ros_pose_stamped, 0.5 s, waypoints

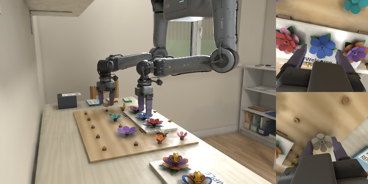R 381 -241 59, 0 0 -100, 73 -68 0, 57. L 245 0 65, 0 0 -100, 0 -100 0, 86. Base. Camera 657 1015 381, -34 -92 -20, -94 35 -1
right_pose: {position: {x: 0.3815, y: -0.2409, z: 0.0591}, orientation: {x: -0.917, y: -0.398, z: 0.000, w: 0.001}}
right_gripper: {position: 0.0568}
left_pose: {position: {x: 0.2448, y: -0.0002, z: 0.0655}, orientation: {x: 1.000, y: -0.001, z: 0.002, w: 0.000}}
left_gripper: {position: 0.0859}
base: {forward: 0.0000, left: 0.0000, turn_left: 0.000}

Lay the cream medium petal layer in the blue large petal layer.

right_pose: {position: {x: 0.3430, y: -0.1740, z: 0.0845}, orientation: {x: -0.917, y: -0.398, z: 0.001, w: 0.001}}
right_gripper: {position: 0.0565}
left_pose: {position: {x: 0.2584, y: 0.0781, z: 0.0802}, orientation: {x: 1.000, y: -0.001, z: 0.002, w: -0.001}}
left_gripper: {position: 0.0499}
base: {forward: 0.0000, left: 0.0005, turn_left: 0.000}
